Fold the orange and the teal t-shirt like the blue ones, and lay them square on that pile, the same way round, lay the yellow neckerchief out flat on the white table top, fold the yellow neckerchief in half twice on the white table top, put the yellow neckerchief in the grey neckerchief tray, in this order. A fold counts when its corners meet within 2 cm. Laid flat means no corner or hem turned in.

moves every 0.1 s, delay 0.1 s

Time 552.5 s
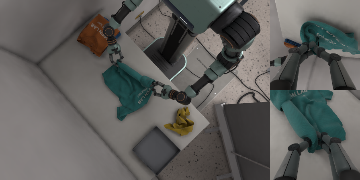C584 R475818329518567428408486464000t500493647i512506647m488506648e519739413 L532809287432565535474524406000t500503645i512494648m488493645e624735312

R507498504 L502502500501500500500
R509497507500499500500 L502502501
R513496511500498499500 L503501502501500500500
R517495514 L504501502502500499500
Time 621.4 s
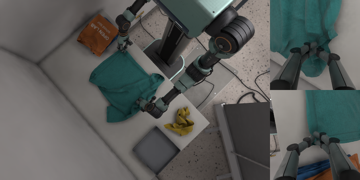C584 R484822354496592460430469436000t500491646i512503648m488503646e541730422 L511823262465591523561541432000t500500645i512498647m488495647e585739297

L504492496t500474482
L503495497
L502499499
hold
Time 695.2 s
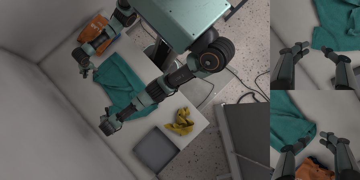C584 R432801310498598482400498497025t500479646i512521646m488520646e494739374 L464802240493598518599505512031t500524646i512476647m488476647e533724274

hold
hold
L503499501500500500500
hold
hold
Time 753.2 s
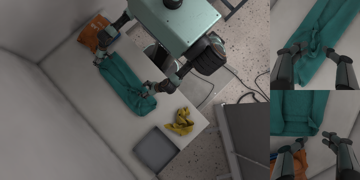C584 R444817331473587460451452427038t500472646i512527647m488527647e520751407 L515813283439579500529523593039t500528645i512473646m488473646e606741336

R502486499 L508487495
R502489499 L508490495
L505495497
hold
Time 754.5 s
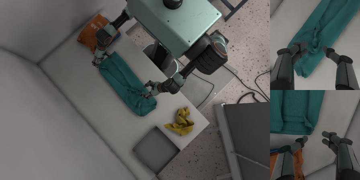C584 R444811329474587459454452426038t500472646i512527647m488527647e518750408 L519808282439579498526523594039t500528645i512473646m488473646e610740337

B494468559
B493464568
B492461575
B493460577
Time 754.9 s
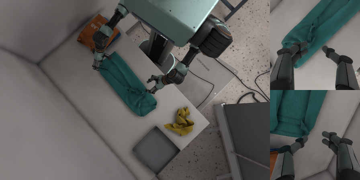C584 R444811323481587455468451419038t500472646i512527647m488527647e501751413 L526808290440579487509523597039t500528645i512473646m488473646e603740359

L496500498 B493459578
B494460575
B493463570
B494469560
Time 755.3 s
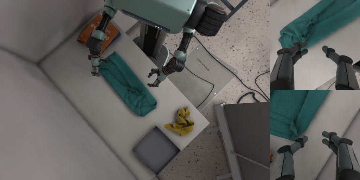C584 R441812314492587452486451414038t500472646i512527647m488527647e479751415 L528808300445579474488523597039t500528645i512473646m488473646e590741383

B495475549
B496482536
B498490521
hold
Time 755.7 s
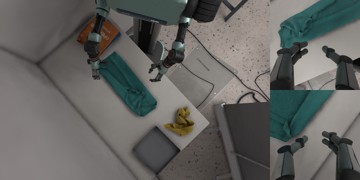C584 R442812309498587451497451413038t500472646i512527647m488527647e465751413 L530808306448579467476523594039t500528645i512473646m488473646e579740398

hold
hold
hold
hold
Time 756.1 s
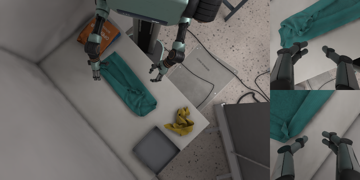C584 R443811308498587452498451413038t500472646i512527647m488527647e464751413 L531808306448579467475523594039t500528645i512473646m488473646e578740399

hold
hold
hold
hold
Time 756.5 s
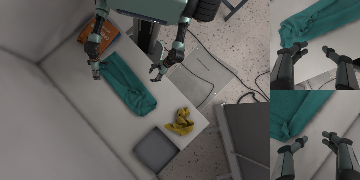C584 R442812308498587451498451413038t500472646i512527647m488527647e464751413 L531808306449579467475523594039t500528645i512473646m488473646e578741399

R501499501500501500500t500492500i500508500m500507500 L500500498500501500500t500508500i500492500m500492500
R502499502501502499500t500484500i500516500m500516500 L499499496500502499500t500516500i500484500m500484500
R503500503501503498500t500477500i500523500m500523500 L498499493500504498500t500524500i500476500m500476500
R504500504502504497500t500473500i500527500m500527500 L497499489501506497500t500526500i500473500m500472500
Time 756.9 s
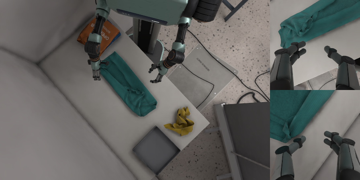C584 R443811309498588452496452412056t500462646i512536647m488536647e464751413 L531808305449580468477523595057t500538646i512464647m488464647e578741399

R506500506502506496500t500474500i500525500m500528500 L497500484501509496500t500524500i500474500m500474500
R507499506503507495500t500481500i500522500m500519500 L496500481501511495500
R508499507504508494500t500488499i500514499m500513499 L496500480501512495500t500511499
R508499507504509494500t500492499m500506499 L495499480501513495500
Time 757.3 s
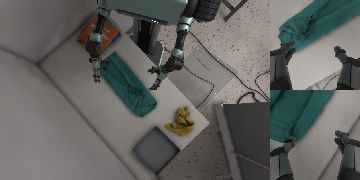C584 R446812311500590455485456411115t500434646i512566647m488565647e466750414 L529808298450583476491523597111t500564646i512436647m488436647e578747390

R508500508503509494500 L495500480501513494500
R508500509503509494500i500501500 L495500479500513494500t500501500
R508500509504509494500t500501500 L495500480501513494500t500499500
R508500508504509494500t500501500 L495500480501513494500
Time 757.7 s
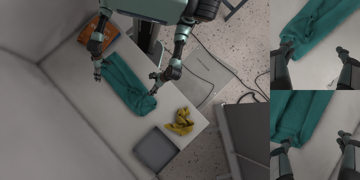C584 R449812315502592460470462412125t500428645i512570646m488569647e470750414 L527809290453587486511522597117t500568645i512434647m488435647e575753377

R508500508504509494500 L495500480501513494500t500499500
R508500508503509494500 L495501480501513494500
R508500508503509494500 L495501480501513494500
R507500508503509494500 L494501481501512494500
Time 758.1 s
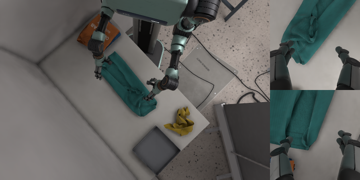C584 R452812318505593464456470415124t500429645i512570647m488569647e472749414 L525809282459591496531518593115t500567645i512434647m488435647e570756363

R507500508503508494500 L495501481500511495500
R508500509503507495500 L495501480500511495500
R508501509503507496500 L495501481500510495500
R508501509503507496500 L495502481501509496500
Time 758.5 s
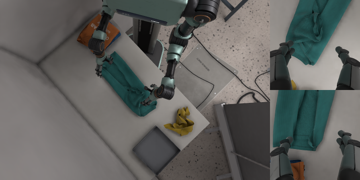C584 R455812321508594468445477420124t500429645i512570647m488569647e474748415 L523810274466594503547515587115t500567645i512434647m488435647e565757350

R508502509503506495500 L495502481501509496500
R508502509503506495500 L495503481500510496500
R507503509503507495500 L494503482500511495500
R507503508503508495500 L495504482500511495500
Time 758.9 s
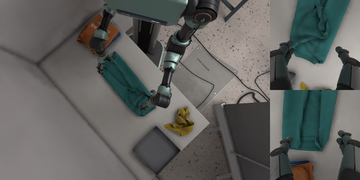C584 R458813325512595471436485425124t500429645i512570647m488569647e476747416 L521812266472596508559511580115t500567645i512434647m488435647e560756339

R507504507503509494500 L496505483501512494500
R506505507503509494500 L496507485501513494500
R504508505504508495500 L497509490500511495500
R502511503504506497500 L498513496499508496500
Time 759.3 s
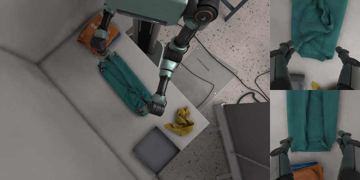C584 R461816327516595474426494433124t500429645i512570647m488569647e476747417 L520815259482597514573504568115t500567645i512434647m488435647e555752327

R501515501503503500500 L500516501498504497500
R501517501502501501500 L500517501498501498500
R501515500502500501500 L501516502
R500512500 L501513501499500499500
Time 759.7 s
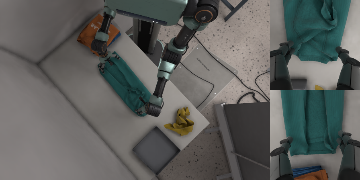C584 R461822328515596477423497436124t500429645i512570647m488569647e476748415 L519822258486598513577502564115t500567645i512434647m488435647e553751325

R500508500501500501500 L501508501
R500505501 L500504501
hold
L500500501
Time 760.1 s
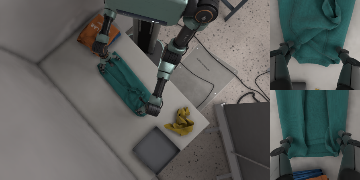C584 R461825327515597479423497436124t500429645i512570647m488569646e476749414 L519825259487598512577502564115t500567645i512434647m488435647e553751325

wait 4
R500499501 L500498501
R499499501 L499498501
L499498501
hold
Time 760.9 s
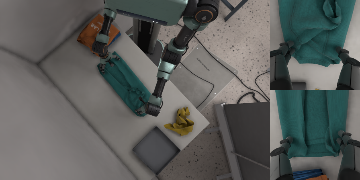C584 R461825328514597479423497436124t500429645i512570647m488570646e476749414 L519825259487598512577502564116t500567645i512434647m488435647e553751325

R500499501
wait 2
L500500501
R500500500
R500501500 L500501501
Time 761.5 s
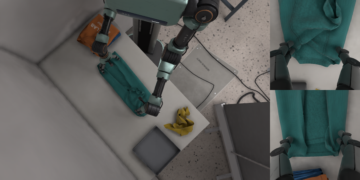C584 R461825328514597479423497436124t500429645i512570647m488570646e475749414 L519825259487598512577502564116t500567645i512434647m488435647e553751325

hold
R501501501 L500501501
hold
R501501500
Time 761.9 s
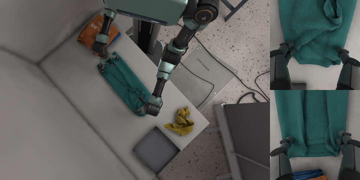C584 R461826327514597478423497436124t500429645i512570647m488570646e475749414 L519826259487598512577502564116t500567645i512434647m488435647e553751325

L500500501
L500501501
R500500501 L500501501
hold
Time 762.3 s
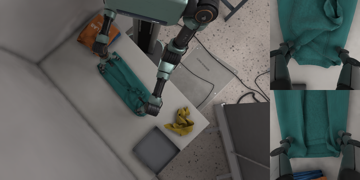C584 R461826327514597479423497436124t500429645i512570647m488570646e475749413 L519826259487598512577502564116t500567645i512434647m488434647e553751324

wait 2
Rt500498500i500502500m500503500 Lt500503500i500497500m500497500
R500501500t500496500i500503500m500505500 L501500501t500508500i500492500m500490499
R501502500t500497500i500503500 L501501501i500493500m500490499
Rm500501500 L500501501m500495500
R501501501 L500501501
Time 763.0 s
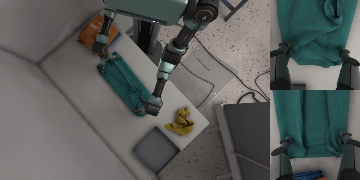C584 R461827327514597479423497436126t500426645i512573646m488574646e475749413 L519827259487598512577502564126t500573645i512427647m488426646e553751324

R500501501 Lm500502501
hold
Rt500499501 L500500501
Rm500500501 Lm500502500
L500501501
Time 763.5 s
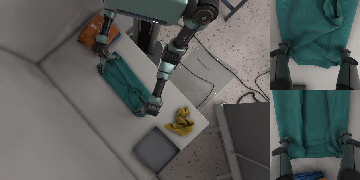C584 R461827327515597479423497436126t500425645i512574647m488574646e475749413 L519827259487598512577502564126t500575645i512426647m488426647e553751324

R501501501t500501500m500499501
hold
Lt500499501
hold
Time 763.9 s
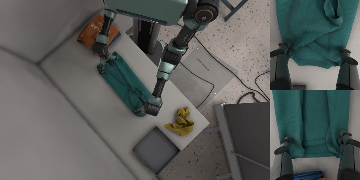C584 R461827327515597479423497436126t500425646i512574647m488574647e475749413 L519827259487598512577502564126t500575645i512426647m488426646e553751324

Rt500501500 Lm500502501
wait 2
R500501500t500502500 L501500502t500499500
R499501499500499501500t500502501 L502500502499499500500
R497500498501497501500m500498500 L504500503499497499500
